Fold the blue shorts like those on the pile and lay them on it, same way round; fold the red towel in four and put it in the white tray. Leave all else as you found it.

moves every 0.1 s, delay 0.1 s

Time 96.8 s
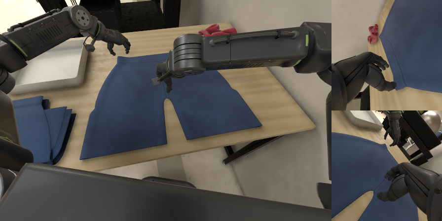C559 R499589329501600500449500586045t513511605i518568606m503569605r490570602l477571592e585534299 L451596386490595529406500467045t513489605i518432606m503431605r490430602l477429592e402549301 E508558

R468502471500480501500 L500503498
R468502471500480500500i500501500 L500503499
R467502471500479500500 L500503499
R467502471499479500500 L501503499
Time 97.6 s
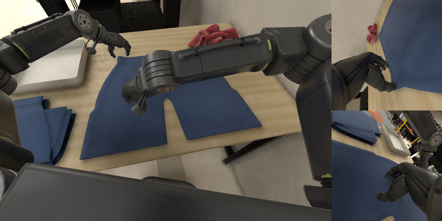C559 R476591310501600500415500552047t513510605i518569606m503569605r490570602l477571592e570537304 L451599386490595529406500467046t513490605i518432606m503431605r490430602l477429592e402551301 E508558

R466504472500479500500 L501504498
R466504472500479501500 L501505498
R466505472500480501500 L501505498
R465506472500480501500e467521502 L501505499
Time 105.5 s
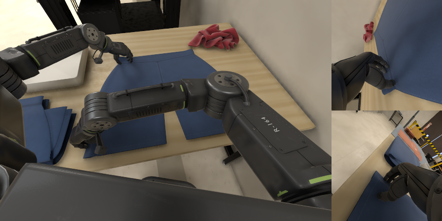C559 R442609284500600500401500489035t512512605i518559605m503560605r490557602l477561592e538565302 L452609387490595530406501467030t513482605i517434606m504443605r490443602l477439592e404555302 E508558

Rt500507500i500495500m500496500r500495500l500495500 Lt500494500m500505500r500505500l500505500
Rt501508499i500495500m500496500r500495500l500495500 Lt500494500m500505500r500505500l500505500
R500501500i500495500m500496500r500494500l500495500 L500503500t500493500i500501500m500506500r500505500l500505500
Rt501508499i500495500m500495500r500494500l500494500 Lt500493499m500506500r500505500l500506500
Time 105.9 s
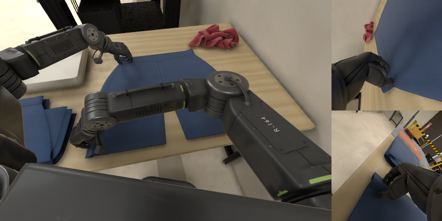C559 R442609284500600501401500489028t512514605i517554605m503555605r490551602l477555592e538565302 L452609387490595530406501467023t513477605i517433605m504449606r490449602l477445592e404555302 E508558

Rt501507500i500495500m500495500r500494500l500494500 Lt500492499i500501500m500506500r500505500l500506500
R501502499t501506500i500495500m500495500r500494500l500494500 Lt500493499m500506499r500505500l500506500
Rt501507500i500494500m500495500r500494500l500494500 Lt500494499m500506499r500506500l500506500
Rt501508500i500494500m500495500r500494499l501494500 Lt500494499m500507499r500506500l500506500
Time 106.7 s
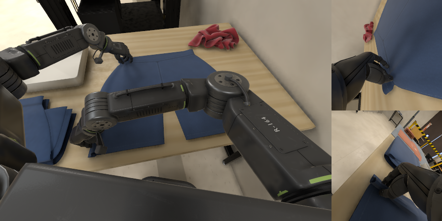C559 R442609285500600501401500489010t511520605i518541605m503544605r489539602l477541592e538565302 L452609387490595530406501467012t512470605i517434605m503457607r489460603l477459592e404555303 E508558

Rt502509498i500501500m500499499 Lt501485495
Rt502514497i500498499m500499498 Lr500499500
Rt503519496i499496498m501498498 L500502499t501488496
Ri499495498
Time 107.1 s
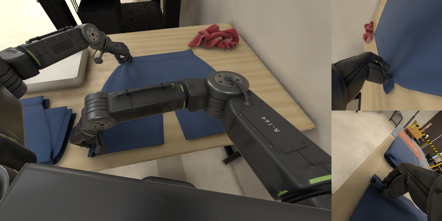C559 R442609284500600501401500489008t511521605i518540605m503542605r489538602l477540592e538565302 L452609388490595530406501467006t513466604i517437605m504457607r489453602l477452592e404555302 E508558

Rt503516496
Li501503500m500507497
R500502499
hold
Lt501489496i500503500r500501500
Rt505523492i499490496m500495498 Lt502480491i500508499m501509496
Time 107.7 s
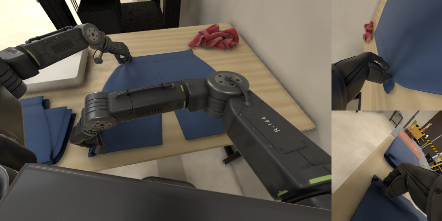C559 R442609284500600501401500489003t510526604i517540605m504541604r489538602l477540592e538565302 L452609387490595530406500467004t513465604i517439605m503457606r489453602l477452592e404554302 E508558

Rt506534484i498484492m500492496 Lt504469482i500515496m502513493
R500501499t507536481i499482490m500491495 Lt505468480i500516496m502514493l500501500
Rt507536481i499482490m501490495 Lt503475484i500514496r500501500
Rt507536481i498482490
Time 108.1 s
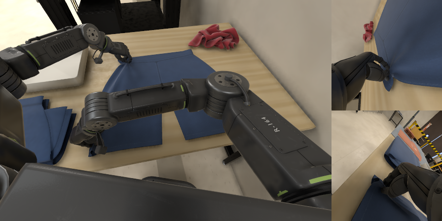C559 R442609285500600501401500489000t510527604i517539604m505541604r489539602l477540592e539565302 L452609387490595530406500467000t514451599i518441605m504468601r489454602l476452592e404555302 E508558

L501502499t503483488i499516495l500501500
Rt507536481m500489495 L501502499t503486490r500501500
hold
Rt507537480i497481489
hold
Rm501488494
hold
Rt507538480
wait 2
Rm502488494
hold
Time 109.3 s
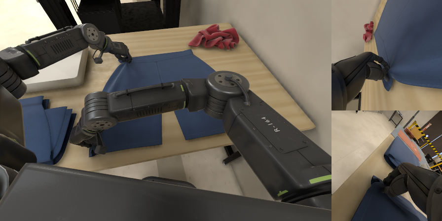C559 R442609284500600501401500489000t510528604i518539604m503540606r489539602l477540592e539565302 L452608387490595530406501467000t514446596i518441605m504469601r489455602l476453592e404555302 E508558

hold
hold
Rt508539479
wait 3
Rt507539479
hold
hold
R501500499 L501500499
R501496499e500504499 L501498499
R502491499e501504499 L501495499
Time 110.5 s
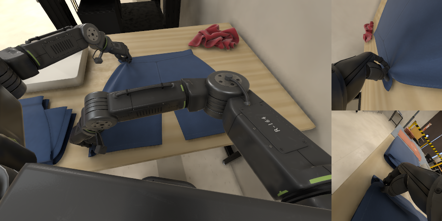C559 R442609285500600501401500489000t510528605i518539605m502540606r489539602l477540592e539565301 L452608387490595529406500467000t514446596i518441605m504469601r489455602l476453592e404554302 E508558

R503486499 L502491499
R503482499500499500500 L502488499l501501500
R503481498 L502487499
R502482499 L502487499
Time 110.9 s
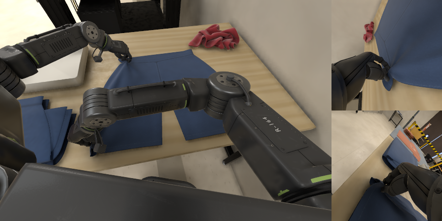C559 R443604284500600501401500489000t510529605i518539605m502540606r489538602l477540592e539564301 L453606387490595529406500467000t514446596i519441605m504469601r489455602l477454592e404553302 E508558

R502483499499500500500 L502488499
R502486499 L502490498
R502489499 L502493498
R501501499 L501500499
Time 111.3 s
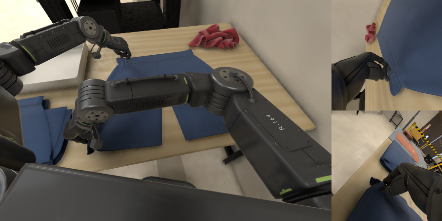C559 R444599284500600500401500489000t510529605i518539605m502540606r489538602l477540592e539562302 L453603387490595529406500467000t513443595i519446604m504469601r489455602l477454592e404552302 E508558

R500504499 Lm500501499
Lm500498499
hold
hold
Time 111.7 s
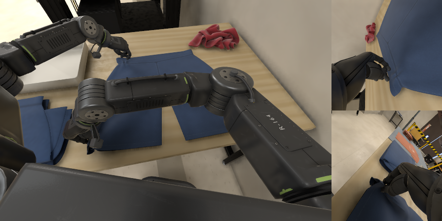C559 R444600284500600500401500489000t510529605i518539605m502540606r489538602l477540592e539562302 L453603387490595529406500467000t513443595i519445604m504468600r489455602l477454592e404552302 E508558

L500499496498501499500t503491493
L500499495495502499500t502502501i499506499m499492504r500494501l498494501
L499499493492503498500t500528509i499493501m499478506r499482502l498484502
L500499492490504497500t498548510i499483501m499463506r500473500l500478501
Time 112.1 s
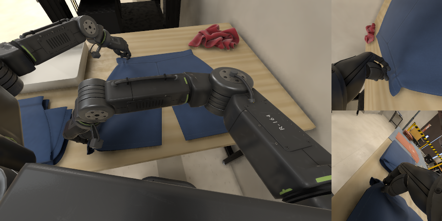C559 R444600284500600500401500489000t510529605i518539605m502540606r489538602l477540592e539562302 L453603386491596527405500468000t513443595i519445604m504467600r489454602l477453592e404552302 E508558

L500499491489504496500t499547510i499483501l500480499
L500500491488504496500t499534503i499488500m500481500r501488499l502487498
L499501492488504497500i499495500m500490499r500495499l501492498
L499503493489504497500
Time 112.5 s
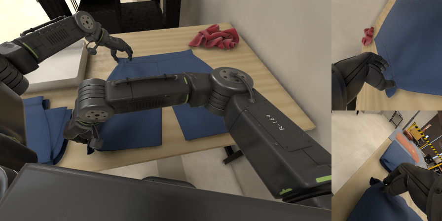C559 R444600284500600500401500489000t510529605i518539605m502540606r489538602l477540592e539562302 L453603383497599513404500473048t512491605i518428605m503431605r490428603l476428593e407553304 E508558

L500507494491503498500
L500511494493502498500
L500512495495501499500
L500511496496501500500
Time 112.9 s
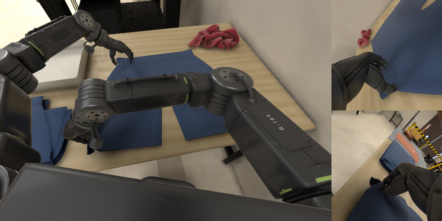C559 R444600284500600500401500489000t510529605i518539604m502540606r489538602l477540592e539562302 L452606381500600504403500476055t512495604i517427605m503427605r489427602l477426592e410555306 E508558

hold
L501503498
L501500498500500500500
hold
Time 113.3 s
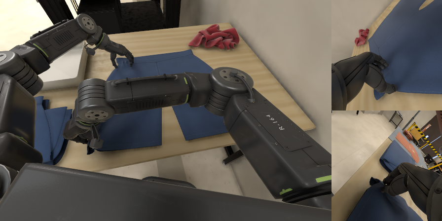C559 R444600284500600500401500489000t510529605i518539604m502540606r489538602l477540592e539562302 L452609381500600500403500477055t512495604i517427605m503427605r489426602l477426592e411556306 E508558

hold
L501500499
L501501499
L501502499
hold
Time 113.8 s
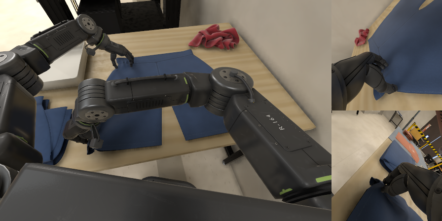C559 R444600284500600500401500489000t510529605i518539604m502540606r489538602l477540592e539562302 L452609381500600500403500477055t512495604i517427605m503427605r489426602l477426592e411557306 E508558

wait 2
Lm501500500
L501502498
hold
Lm500500501
Lt500499500i501500500
hold
L500502499
hold
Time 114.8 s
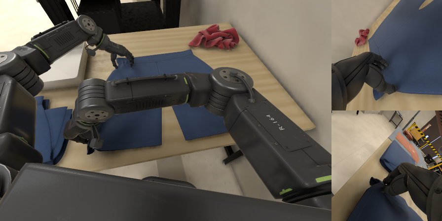C559 R444600285500600500401500489000t510529605i518539604m502540606r489538602l477540592e539562302 L452609381501600500403501477055t512495604i518427605m504427605r489426602l477426592e411557307 E508558

Lt501499500
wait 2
Lt500494500i500506500m500505500r500505500l500503500
Ll500503500
Lr500505500l500502499
Lt500495500i499505500m500505500r500505500l499499499
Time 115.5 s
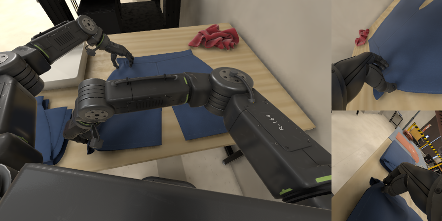C559 R443600285500600500401500489000t510529605i518539604m502540606r489538602l477540592e539562302 L452609381501600500403501477047t513490604i518431605m504430605r489431602l478432593e411557307 E508558

Li499505500r500505500l499498498
Lt500496500i500505500m500505500r500505500l499496498
Lt500496500i500505500r500505500l500493498
Lt500496500i500505500m500504500r500505500l500494499
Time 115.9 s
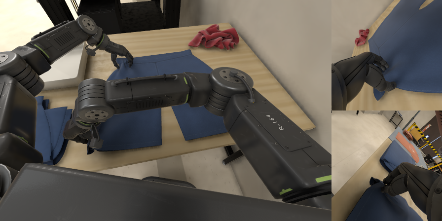C559 R443600285500600500401500489000t510529605i518539604m502540606r489538602l477540592e539562302 L452609381501600500403501477041t513487604i518434605m504433605r489436602l477429592e411557307 E508558

Lt500496500i500505500m500504500r500505500
L500501498t500496500i500505500m500504500r500505500
L500502498t500496500i500505500m500504500r500505500
Lt500496500i500505500m500504500r500505500
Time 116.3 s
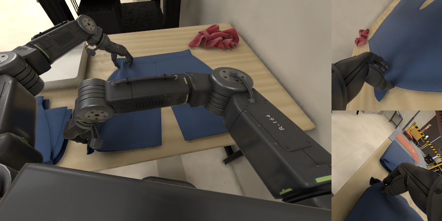C559 R443600285500600500401500489000t510529605i518539604m502540606r489538602l477540592e539562302 L452609381501600500403501477035t513484604i518437605m504436605r489442602l477425591e411557307 E508558

Lt499496500i500506500m500504500r500505500
Lt499496500i500506500m500504501r500505500
Lt499496500i500506500m500504501r500505500
Lt500496500i500507500m500505500r500505500
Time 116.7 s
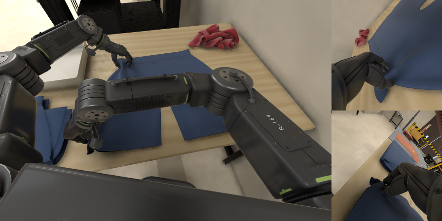C559 R443600285500600500401500489000t510529605i518539604m502540606r489538602l477540592e539562302 L452609381501600500403501477027t513481605i518441606m504440605r489448602l477425591e411557307 E508558

Lt500495500i500507500m500506500r500505500
Lt500495500i500508499m500506500r500506500
Lt500495500i499509499m500505500r500506500
Lt500495500i499508499m500506500r500506500
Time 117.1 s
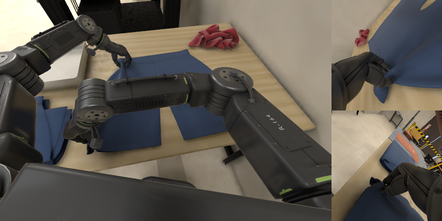C559 R443600285500600500401500489000t510529605i518539604m502540606r489538602l477540592e539562302 L452609381501600500403501477017t513476605i518447606m504446606r489454603l477425591e411557307 E508558

Lt500495500i500507500m500505500r500506500
Lt500494500i500507500m500505500r500506499
Lt500494499i500508499m500506500
Lt499493500i500509498m500506500
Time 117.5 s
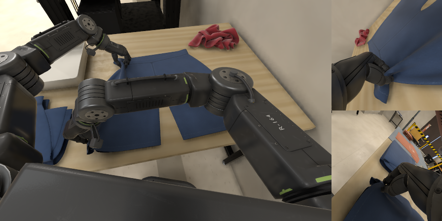C559 R443600285500600500401500489000t510529605i518539604m502540606r489538602l477540592e539562302 L452609381501600500403501477007t513472605i518453607m504452606r489460603l477425591e411557307 E508558

Lt499493499i500508497m500506499
Lt500497499m500506499
Li499503499m500506499
Li499501500m500504500
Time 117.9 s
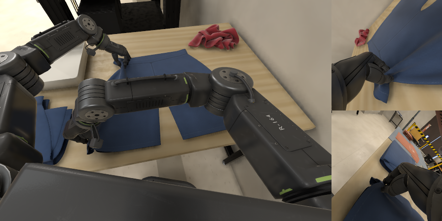C559 R443600285500600500401500489000t510529605i518539604m502540606r489538602l477540592e539562302 L452609381500600500403500477003t513472606i519457606m503456606r489461602l477425591e411557307 E508558

Lt500486496i499505498m500502498l500501500
Lt502476492i499510496m500504497
Lt503467486i498515493m501507496l500502501
L500502499m501507496
hold
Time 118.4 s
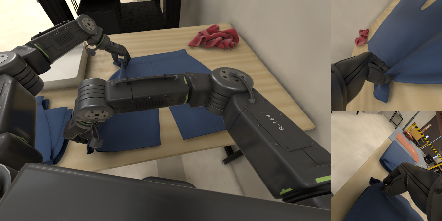C559 R443600285500600500401500489000t510529605i518539604m502540606r489538602l477540592e539562302 L452609381500600500403500477001t513470605i519456606m503457605r489461602l477426592e411557307 E508558

Lt504464479i497519490m500510494
L501501499t504462478i497520489
hold
Li498521489
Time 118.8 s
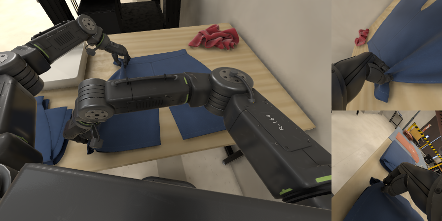C559 R444600285500600500401500489000t510529605i518539604m502540606r489538602l477540592e539562302 L452609381500600500403500477000t513469605i518456606m501457605r489461602l476427592e411557307 E508558

hold
L500501499
hold
L500500499
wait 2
R502495499 L502497499
R504491499 L503493499501499500500
R506485500 L504487500502499501500
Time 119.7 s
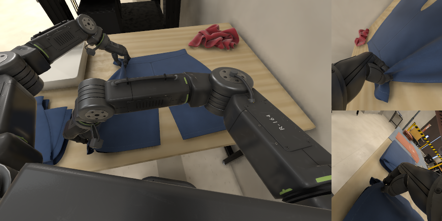C559 R444600285500600500401500489000t510529605i518539604m502540606r489538602l477540592e539562302 L452609381500600500403500477000t513469605i518456606m501457605r489461602l476427592e411557307 E508558

R508481500501500500500e505483504 L505482500503498501500
R509479500e506475505 L506479500
R509479500e507468505 L506479499502498500500
R508480500e507470504 L505481500502499500500
